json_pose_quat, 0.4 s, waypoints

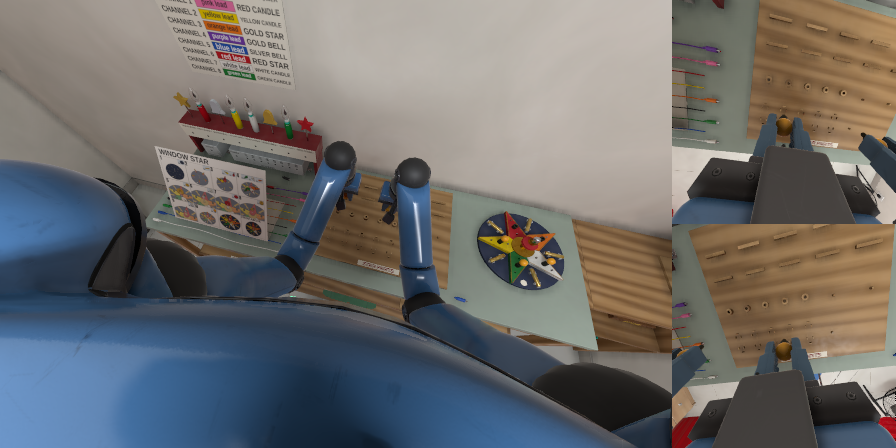R 512 -42 232, 18 6 -98, 0 -100 -7, 22. L 521 105 231, 20 -5 -98, 0 -100 5, 22. Base. Camera 90 21 881, 44 12 -89, 27 -96 0
{"right": {"position": [0.512, -0.042, 0.232], "rotation": [0.033, -0.996, 0.002, -0.088], "gripper": 0.022}, "left": {"position": [0.521, 0.105, 0.231], "rotation": [0.026, 0.995, 0.000, 0.098], "gripper": 0.022}, "base": [0.000, 0.000, 0.000]}

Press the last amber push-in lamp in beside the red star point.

{"right": {"position": [0.512, -0.045, 0.231], "rotation": [0.035, -0.996, 0.002, -0.088], "gripper": 0.000}, "left": {"position": [0.522, 0.102, 0.231], "rotation": [0.024, 0.995, 0.000, 0.098], "gripper": 0.000}, "base": [0.003, -0.063, 0.000]}
